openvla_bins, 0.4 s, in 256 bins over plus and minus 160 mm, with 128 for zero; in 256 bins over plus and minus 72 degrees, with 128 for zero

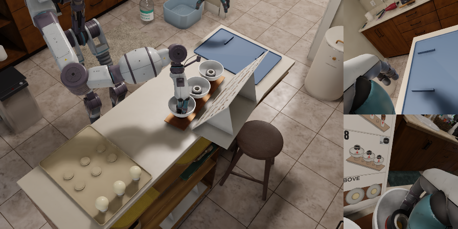R 51 -40 1545, 0 62 78, 6 78 -62, 30, tips 22 24 153, 22 94 155, 9 55 79. L 226 -596 1866, 0 63 78, -99 -11 9, 119, tips 22 22 148, 30 -138 149, 6 -138 150. Camera 1267, 0 -63 -78

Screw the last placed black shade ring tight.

127 128 129 129 79 67 73 128 126 128 128 130 128 128 128 129 128 128 128 128 128 128 255 128 128 128 128 128 128 128 128 128
